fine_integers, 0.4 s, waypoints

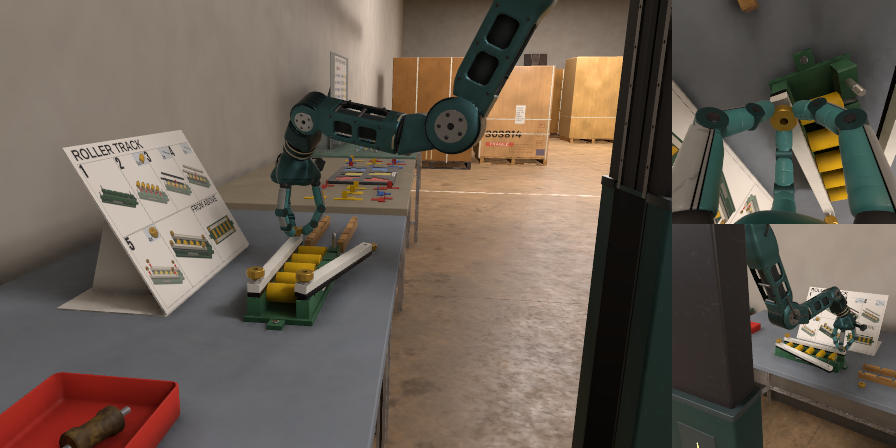R 500 -184 79, 0 1 -100, -57 82 1, 22, tips 0 -20 152, 16 9 152, -17 10 151. Base. Camera 346 901 349, 7 -97 -23, -100 -7 0
49969,-18415,7873,-9298,29980,102,2173,0,-1954,15167,1588,917,15156,-1699,981,15111,0,0,0

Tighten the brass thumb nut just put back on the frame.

50052,-18362,7930,4859,31046,72,673,0,-598,14514,-207,-81,14157,-91,-24,14212,-19,0,-11
